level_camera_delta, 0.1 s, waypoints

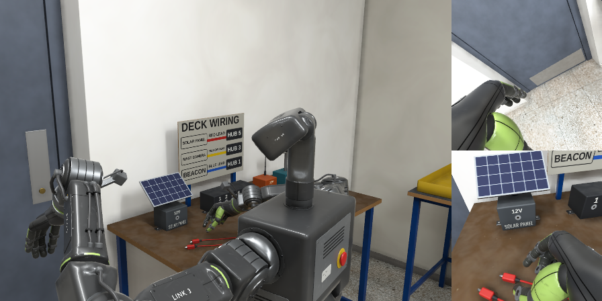R -67 626 1431, -61 77 -20, -32 0 95, 17, tips 15 24 125, 16 69 125, 6 43 74, -10 40 66, -21 39 59. L -335 410 777, 0 100 -1, 81 0 -59, 96, tips 15 12 123, 21 -106 124, 4 -106 125, -13 -107 122, -28 -104 102. Base. Camera 692, 0 23 97, 100 0 0

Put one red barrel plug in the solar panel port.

R501514500500500500501t500500500i500500500m500500500r500500500l500500501 L499500500501500500500 B500500500
